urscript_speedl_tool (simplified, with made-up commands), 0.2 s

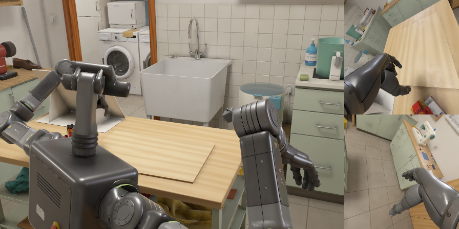R 233 454 688, 0 100 0, 87 0 49, 96, tips 15 -12 123, 21 106 124, 4 106 125, -13 107 122, -28 104 102. L -325 531 1383, 0 100 0, -99 0 -12, 39, tips 15 -9 124, 15 -84 125, 7 -43 74, -10 -40 66, -21 -39 60. Base. Camera 687, -1 36 93, 100 3 0

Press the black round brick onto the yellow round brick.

halt
